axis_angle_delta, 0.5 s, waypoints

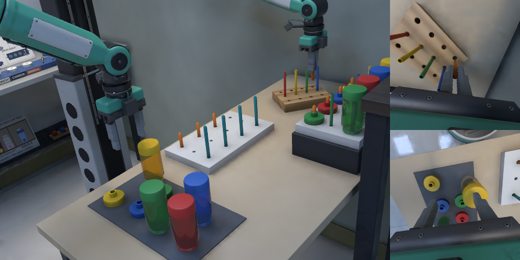R 414 -269 154, 1 0 -100, 8 100 0, 70. L 563 481 107, 0 1 -100, 8 100 1, 9. Base. Camera 1153 -837 626, -60 66 -46, 78 62 -11

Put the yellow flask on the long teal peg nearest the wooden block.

right position: 0.0 0.0 0.0; rotation: 0.99 -0.14 -0.04 0.1
left position: -2.0 -4.4 8.9; rotation: -0.70 0.69 0.16 0.2; gripper: 0.0
base: 0.0 0.0 0.0
